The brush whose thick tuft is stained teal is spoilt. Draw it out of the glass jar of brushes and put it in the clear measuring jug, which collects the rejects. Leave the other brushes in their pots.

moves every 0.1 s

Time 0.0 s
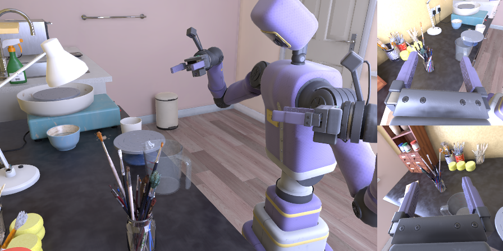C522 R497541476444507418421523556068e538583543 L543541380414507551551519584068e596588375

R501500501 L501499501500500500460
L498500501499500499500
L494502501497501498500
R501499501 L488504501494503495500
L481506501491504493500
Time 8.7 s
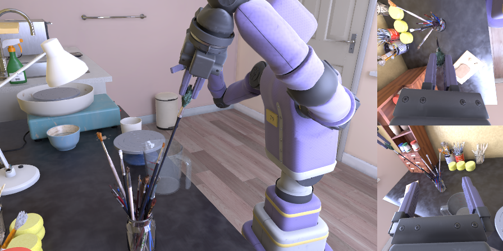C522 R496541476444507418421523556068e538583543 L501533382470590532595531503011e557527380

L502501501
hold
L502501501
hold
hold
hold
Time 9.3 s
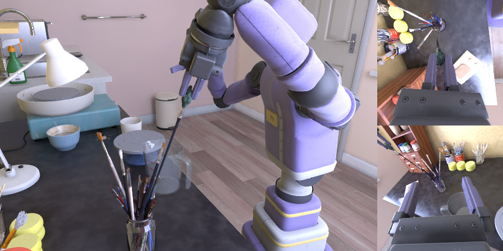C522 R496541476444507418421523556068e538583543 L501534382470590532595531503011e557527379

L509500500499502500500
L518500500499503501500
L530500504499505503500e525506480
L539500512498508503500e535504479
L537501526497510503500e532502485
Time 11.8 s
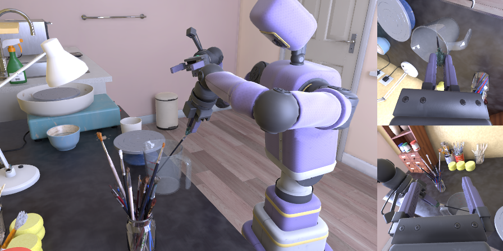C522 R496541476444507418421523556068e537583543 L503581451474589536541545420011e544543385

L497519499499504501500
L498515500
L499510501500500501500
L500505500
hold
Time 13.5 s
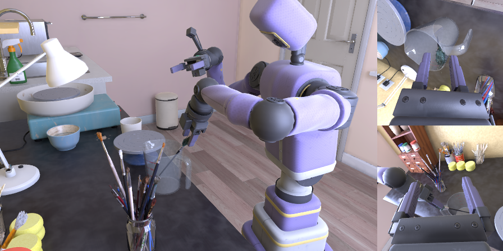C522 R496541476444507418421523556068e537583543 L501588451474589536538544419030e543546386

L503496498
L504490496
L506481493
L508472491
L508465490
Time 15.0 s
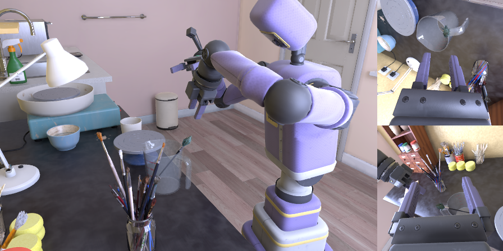C522 R496541476444507418421523556068e537583543 L505565445474589536538544419030e548536383

hold
hold
hold
hold
hold
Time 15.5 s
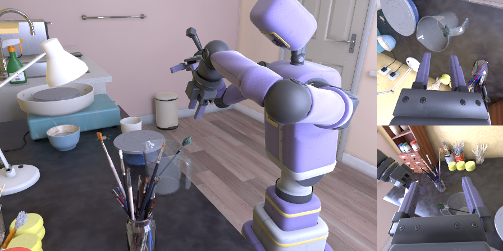C522 R496541476444507418421523556068e537583543 L505565445474589536538544419030e548536383

done
